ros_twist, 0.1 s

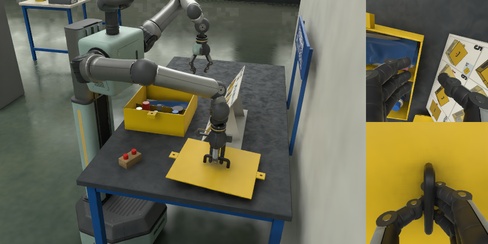R 660 -203 62, -1 0 -100, -19 98 0, 0, tips 0 -4 141, 23 0 144, 0 7 146, -23 -1 144. L 385 300 243, 1 -1 -100, 95 32 0, 41, tips 0 26 145, 23 -33 146, 0 -32 147, -23 -33 147. Base. Camera 1012 -1338 912, -35 80 -49, 91 41 1

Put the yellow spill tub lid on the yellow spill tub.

right_twist: {linear: {x: -0.001, y: -0.009, z: 0.060}, angular: {x: 0.00, y: 0.00, z: 0.00}}
right_gripper: {position: 0.000}
right_thumb: {thumb_x: 0.000, thumb_y: 0.000, thumb_z: 0.000}
right_index: {index_x: 0.000, index_y: 0.000, index_z: 0.000}
right_middle: {middle_x: 0.000, middle_y: 0.000, middle_z: 0.000}
right_ring: {ring_x: 0.000, ring_y: 0.000, ring_z: 0.000}
left_twist: {linear: {x: 0.000, y: 0.000, z: 0.000}, angular: {x: 0.00, y: 0.00, z: 0.00}}
left_gripper: {position: 0.041}
left_thumb: {thumb_x: 0.000, thumb_y: 0.000, thumb_z: 0.000}
left_index: {index_x: 0.000, index_y: 0.000, index_z: 0.000}
left_middle: {middle_x: 0.000, middle_y: 0.000, middle_z: 0.000}
left_ring: {ring_x: 0.000, ring_y: 0.000, ring_z: 0.000}
cmd_vel: {linear: {x: 0.000, y: 0.000}, angular: {z: 0.00}}
